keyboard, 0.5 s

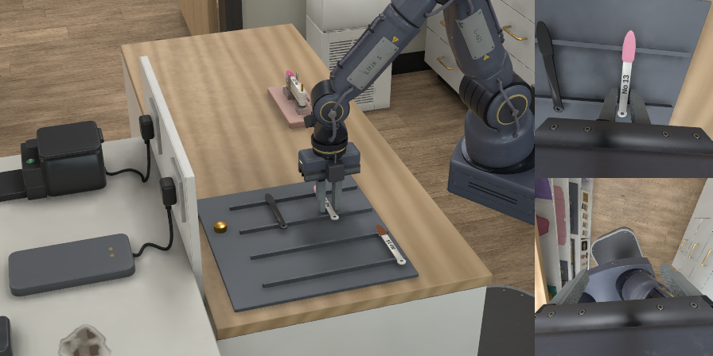R 533 719 1986, 0 100 0, 86 0 51, 110. L 97 971 1468, 0 100 0, 96 0 27, 18. Base. Camera 1000, -1 53 85, 100 2 0

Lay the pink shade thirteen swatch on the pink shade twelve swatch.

L> f1 x10
